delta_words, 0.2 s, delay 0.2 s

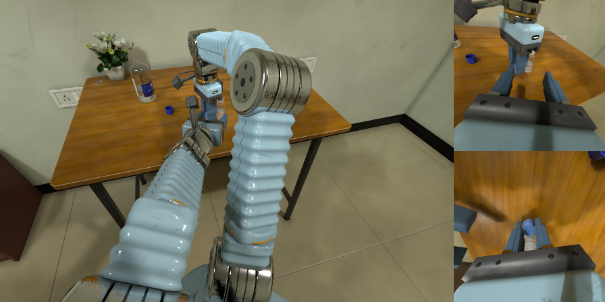R -58 438 606, 0 100 0, -53 0 85, 25. L -41 387 518, 18 26 95, 98 0 -18, 60. Camera 1161, 0 71 71, 100 0 0

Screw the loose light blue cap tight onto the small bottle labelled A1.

R up 76 ccw 26 close 25
